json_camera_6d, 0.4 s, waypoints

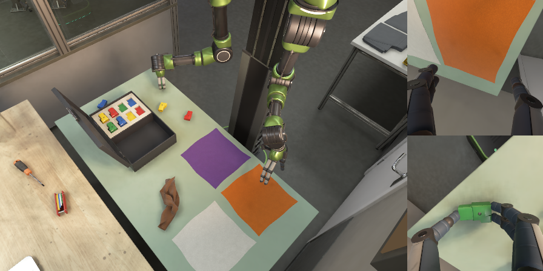R -257 -323 1660, -2 55 84, 15 83 -54, 52, tips 0 -34 145, 12 35 147, -12 35 146. L 318 174 1222, -4 88 47, 72 -30 62, 126, tips 0 75 145, 12 -74 147, -12 -74 147. Base. Camera 2084, 3 -55 -83
{"right": {"position": [-0.257, -0.323, 1.660], "rotation": [0.988, -0.115, 0.103, 0.152, 0.829, -0.539], "gripper": 0.052, "thumb": [0.000, -0.034, 0.145], "index": [0.012, 0.035, 0.147], "middle": [-0.012, 0.035, 0.146]}, "left": {"position": [0.318, 0.174, 1.222], "rotation": [-0.688, -0.362, 0.629, 0.725, -0.295, 0.622], "gripper": 0.126, "thumb": [0.000, 0.075, 0.145], "index": [0.012, -0.074, 0.147], "middle": [-0.012, -0.074, 0.147]}, "base": [0.000, 0.000, 0.000]}

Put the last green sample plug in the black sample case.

{"right": {"position": [-0.258, -0.333, 1.643], "rotation": [0.989, -0.100, 0.105, 0.142, 0.826, -0.545], "gripper": 0.038, "thumb": [0.000, -0.024, 0.143], "index": [0.012, 0.026, 0.145], "middle": [-0.012, 0.025, 0.145]}, "left": {"position": [0.317, 0.174, 1.222], "rotation": [-0.688, -0.363, 0.629, 0.725, -0.295, 0.623], "gripper": 0.126, "thumb": [0.000, 0.075, 0.145], "index": [0.012, -0.074, 0.147], "middle": [-0.012, -0.074, 0.147]}, "base": [0.000, -0.001, 0.000]}
